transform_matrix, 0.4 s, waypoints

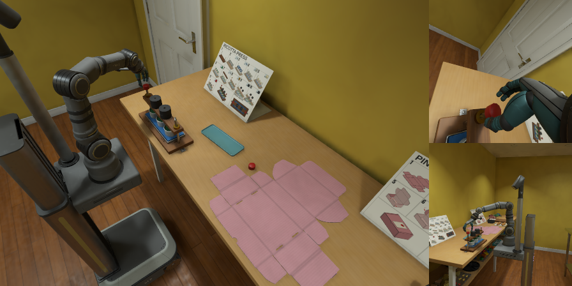R 397 280 1085, 0 1 -100, 69 73 1, 46, tips 13 10 105, 20 69 105, 5 69 105. Base. Camera 47 -860 1780, 40 58 -71, 82 -57 0
matrix: -0.727 0.687 0.002 0.397 0.687 0.727 0.009 0.280 0.004 0.008 -1.000 1.085; gripper: 0.046; thumb: 0.013 0.010 0.105; index: 0.020 0.069 0.105; middle: 0.005 0.069 0.105
base: 0.000 0.000 0.000

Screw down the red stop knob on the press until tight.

matrix: -0.727 0.687 -0.003 0.394 0.687 0.727 0.005 0.277 0.006 0.002 -1.000 1.067; index: 0.020 0.068 0.105
